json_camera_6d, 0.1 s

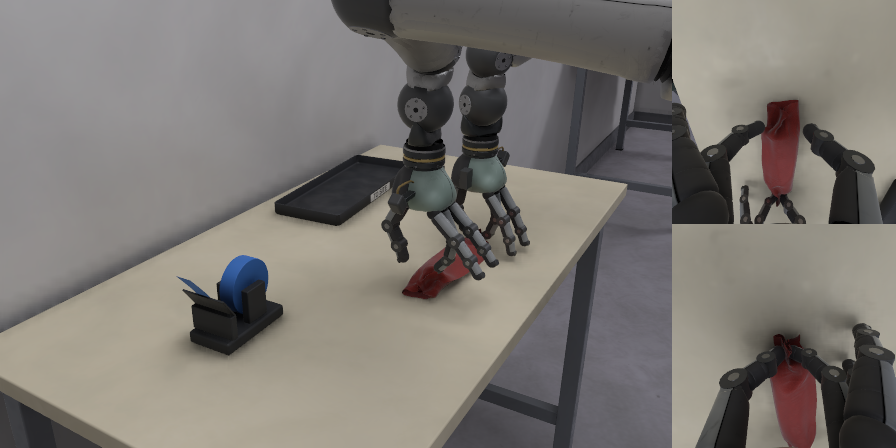R 244 15 1202, 2 92 40, 81 22 -55, 0, tips 0 -7 145, 23 82 144, 0 10 148, -23 78 145. L 128 50 1028, 2 92 39, -81 -21 54, 44, tips 0 32 145, 23 -102 129, 0 -30 146, -23 -103 129. Base. Camera 510, -2 -92 -39
{"right": {"position": [0.244, 0.015, 1.202], "rotation": [0.592, -0.335, 0.734, 0.806, 0.219, -0.550], "gripper": 0.000, "thumb": [0.000, -0.007, 0.145], "index": [0.023, 0.082, 0.144], "middle": [0.000, 0.010, 0.148], "ring": [-0.023, 0.078, 0.145]}, "left": {"position": [0.128, 0.050, 1.028], "rotation": [-0.582, 0.332, -0.743, -0.813, -0.209, 0.544], "gripper": 0.044, "thumb": [0.000, 0.032, 0.145], "index": [0.023, -0.102, 0.129], "middle": [0.000, -0.030, 0.146], "ring": [-0.023, -0.103, 0.129]}, "base": [0.000, 0.000, 0.000]}

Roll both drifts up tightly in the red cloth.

{"right": {"position": [0.244, 0.016, 1.202], "rotation": [0.592, -0.334, 0.734, 0.806, 0.219, -0.550], "gripper": 0.000, "thumb": [0.000, 0.009, 0.137], "index": [0.023, 0.082, 0.144], "middle": [0.000, -0.018, 0.133], "ring": [-0.023, 0.078, 0.145]}, "left": {"position": [0.127, 0.045, 1.025], "rotation": [-0.582, 0.325, -0.745, -0.813, -0.212, 0.542], "gripper": 0.044, "thumb": [0.000, 0.032, 0.145], "index": [0.023, -0.102, 0.129], "middle": [0.000, -0.030, 0.147], "ring": [-0.023, -0.103, 0.128]}, "base": [0.000, 0.000, 0.000]}
